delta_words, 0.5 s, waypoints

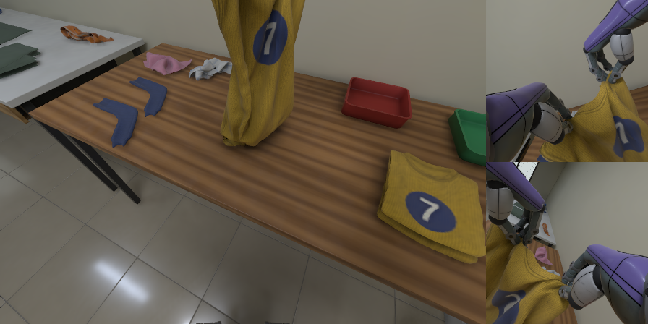R 106 45 498, -18 96 24, -61 -29 74, 0, tips 19 44 122, 22 58 126, 6 56 126, -13 50 122. L -16 45 443, 0 96 29, 0 29 -96, 0, tips 17 -50 120, 22 -62 127, 3 -55 125, -13 -49 122. Base. Head 0 52. Camera 437, 0 78 62, 100 0 0

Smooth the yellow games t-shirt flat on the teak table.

R left 21 up 68 away 24 tipaway 8 cw 10 tipleft 6t503535478i497471485m498485492r500499500 L left 29 up 68 away 50 tipaway 10 cw 8 tipright 1t504471481i497532485m502513493r500500500 B500500500 E500500
